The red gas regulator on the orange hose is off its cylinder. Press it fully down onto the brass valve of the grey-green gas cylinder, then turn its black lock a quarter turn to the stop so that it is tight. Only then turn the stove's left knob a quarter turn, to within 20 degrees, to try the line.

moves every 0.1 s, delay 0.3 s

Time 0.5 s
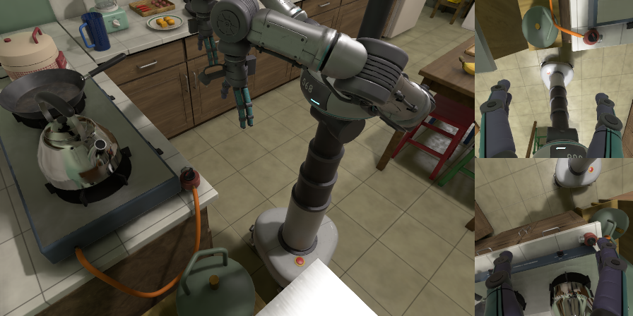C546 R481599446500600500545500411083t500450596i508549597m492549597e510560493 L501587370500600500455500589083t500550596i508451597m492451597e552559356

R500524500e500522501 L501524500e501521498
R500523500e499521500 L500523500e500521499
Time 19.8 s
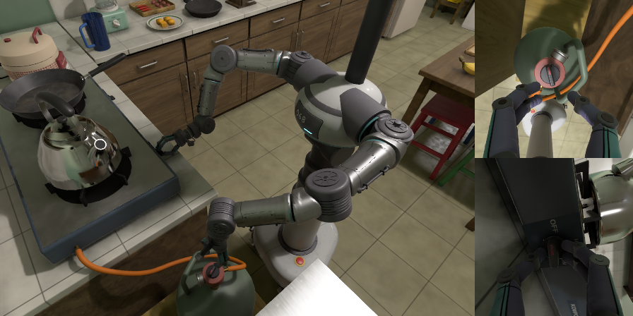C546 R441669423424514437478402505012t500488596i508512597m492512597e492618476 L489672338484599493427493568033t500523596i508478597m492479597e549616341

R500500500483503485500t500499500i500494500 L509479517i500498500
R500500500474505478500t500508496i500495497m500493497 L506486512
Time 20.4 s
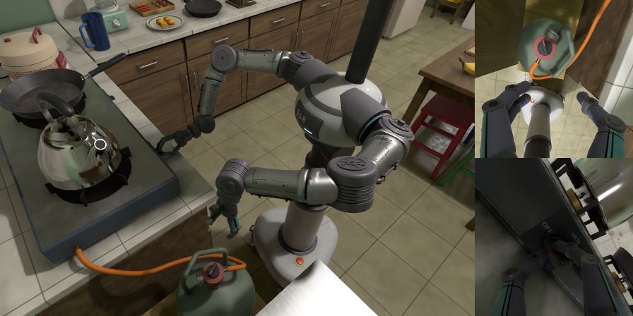C546 R441669423424514437455418536006t500490596i508505597m492511598e492620479 L494658348484599493427493568048t500530596i508471597m492471597e554606339

R501501500465506471500t500531470i500475482
R501501501465506471500t500530471
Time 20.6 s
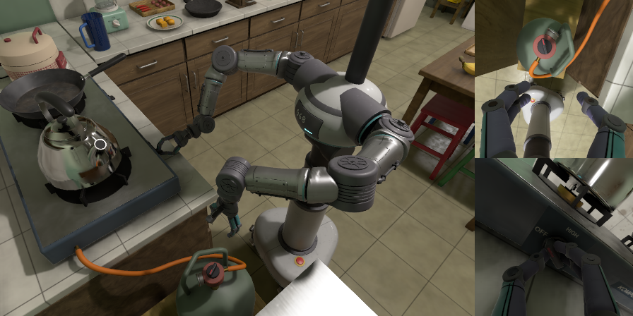C546 R441669423424514437442442557003t500492596i508505596m492510597e493622481 L494657348484599494427493568048t500530596i508471597m492471597e554605339

R501501500469505474500i500474481
R501501500477504480500
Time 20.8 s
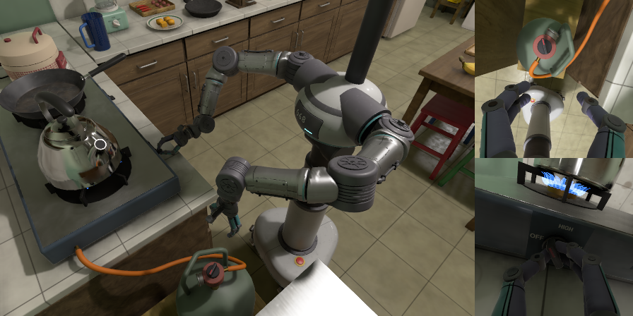C546 R441669423423513437436481574003t500493595i508506596m492510597e494624484 L494657348484599494427493568048t500530596i508471597m492471597e554605339

R502501500485503487500
R502501500493501494500
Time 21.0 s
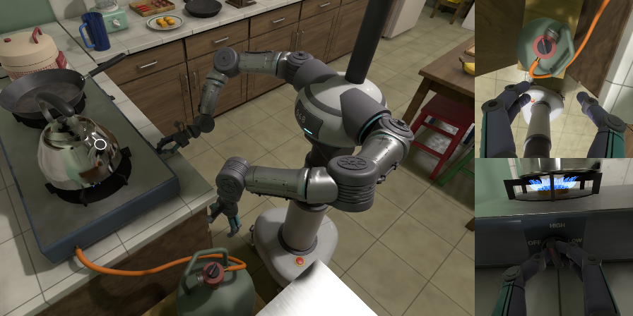C546 R441669423423513437438512578003t500494595i508506596m492510597e495626485 L494657348484599494427493568048t500530596i508471597m492471597e554605339

hold
Rt500529473
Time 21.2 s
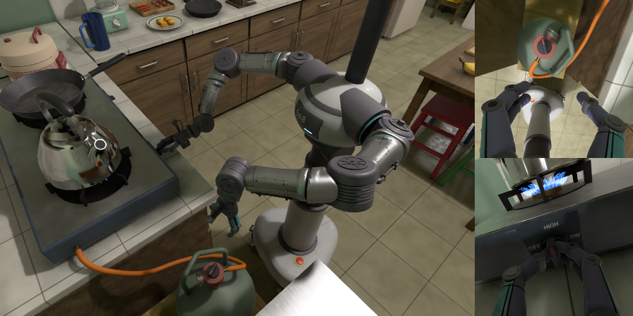C546 R441669423423514437442528577002t500494595i508506596m492509597e495627486 L494657348484599494427493568048t500530596i508471597m492471597e554605339

hold
Rt500519488i500483491m500479489
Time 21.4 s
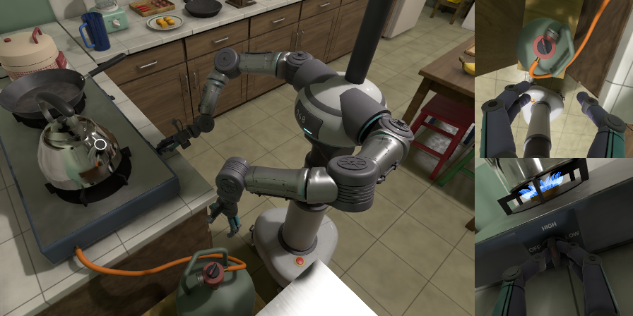C546 R441669423423513437443530576002t500494594i508507596m492509597e495627486 L494657348484599494427493568048t500530596i508471597m492471597e554605339

Rt500502499i500498499m500498499
R503501500t500499500i500501500m500501500
hold
R504501502t500499499m500500499
R508500505i500500499
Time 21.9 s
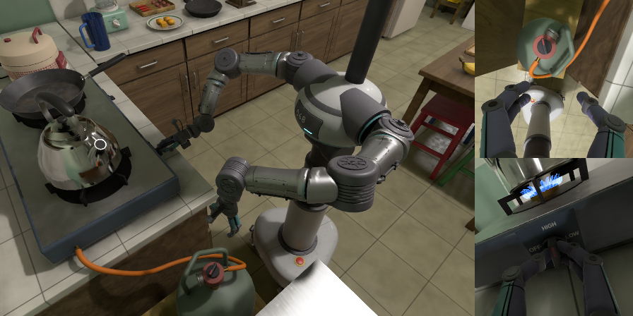C546 R441669423423513437443530576005t500493595i508508597m492511598e495627486 L494657348484599494427493568048t500530596i508471597m492471597e554605339

R514498511t500496500i500503499m500503499
R522494518t500491501i500508499m500507499
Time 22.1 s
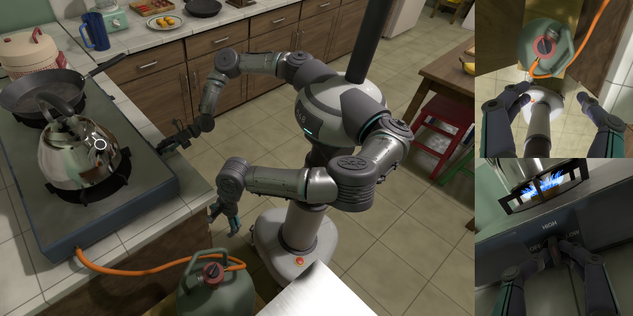C546 R441669423423514437443530576007t500492595i508509597m492512598e495627486 L494657348484599494427493568048t500530596i508471597m492471597e554605339

R527490522t500487501i500511500m500510499
R528488522t500485502i500513501m500511500
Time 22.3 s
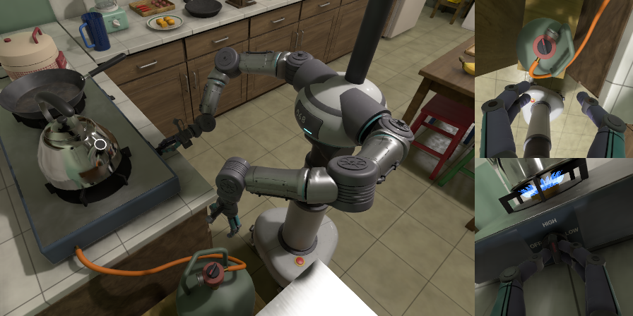C546 R443669424424514437443530576008t500492594i508510597m492512598e496626489 L494657348484599494427493568048t500530596i508471597m492471597e554605339

R524487519t500486501i500513501m500511500
R516490513t500489501i500510500m500509500
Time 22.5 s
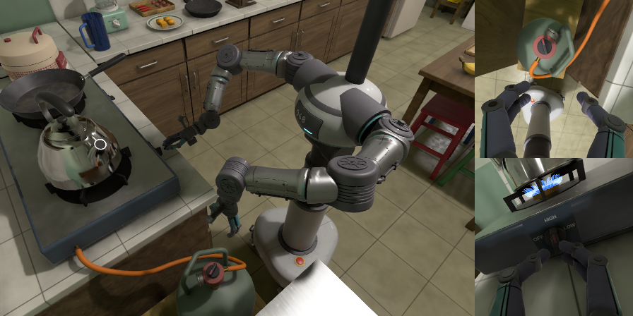C546 R447668428424514437443530576013t500489595i508512596m492514597e498626493 L494657348484599494427493568048t500530596i508471597m492471597e554605339

R509495507t500494500
hold
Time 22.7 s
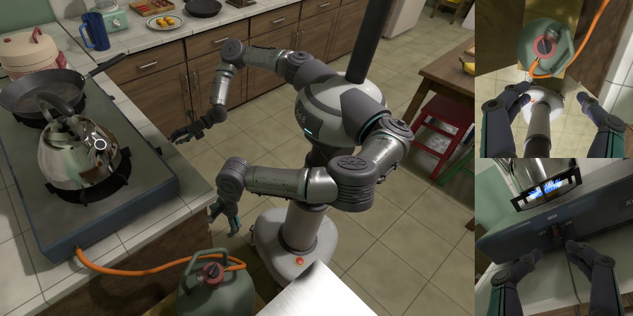C546 R455665434423514437443530576032t500478596i508521597m492522597e504623502 L494657348484599494427493568048t500530596i508471597m492471597e554605339

R501499500
hold
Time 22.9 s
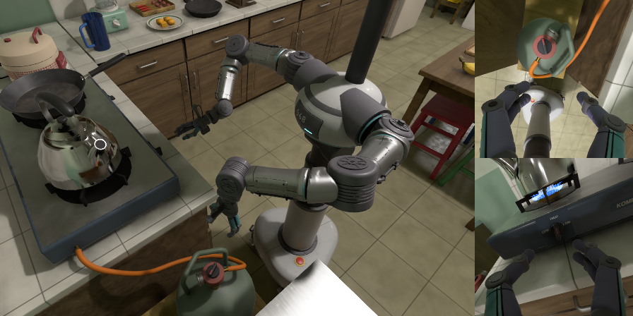C546 R457663436423514437443530576042t500473596i508526597m492526597e505623504 L494657348484599494427493568048t500530596i508471597m492471597e554605339

hold
hold
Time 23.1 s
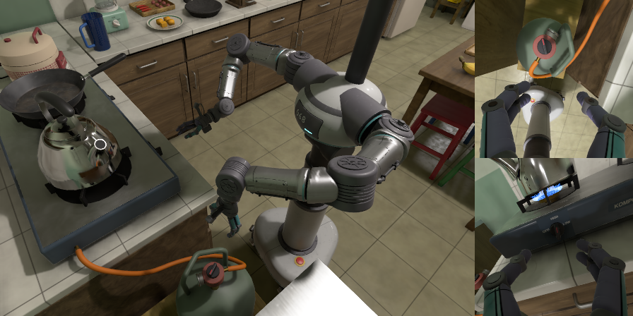C546 R458663436424514437443530576047t500470596i508529597m492529597e506623505 L494657348484599494427493568048t500530596i508471597m492471597e554605339

hold
hold
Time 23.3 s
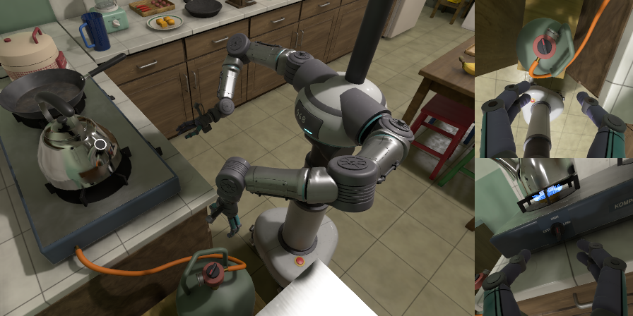C546 R458663436424514437443529576047t500470596i508529597m492529597e506623505 L494657348484599494427493568048t500530596i508471597m492471597e554605339

hold
hold
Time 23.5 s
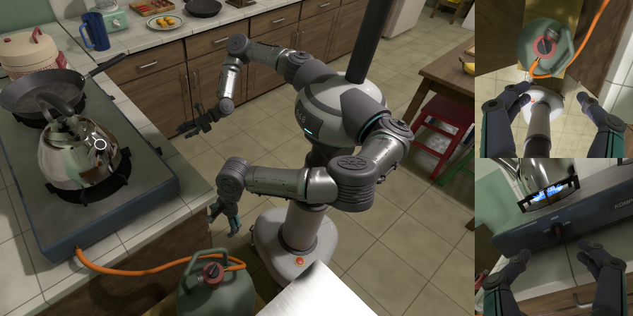C546 R458663436424514437443530576047t500470596i508529597m492529597e506623505 L494657348484599494427493568048t500530596i508471597m492471597e554605339

hold
hold
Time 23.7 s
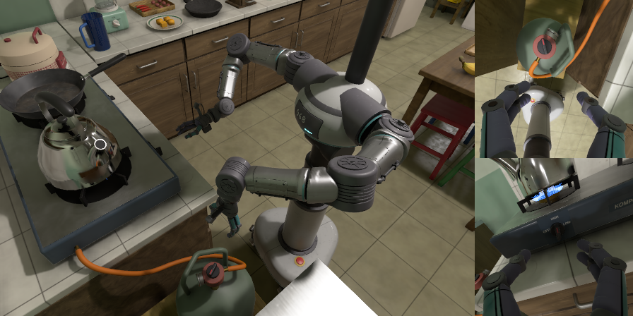C546 R458663436424514437443530576047t500470596i508529597m492529597e506623505 L494657348484599494427493568048t500530596i508471597m492471597e554605339

hold
hold
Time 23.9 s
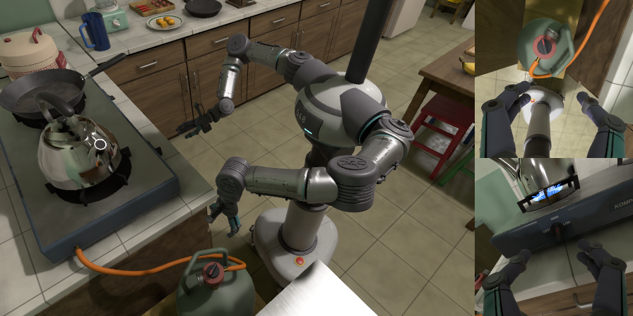C546 R458663436424514437443530576047t500470596i508529597m492529597e506623505 L494657348484599494427493568048t500530596i508471597m492471597e554605339

done
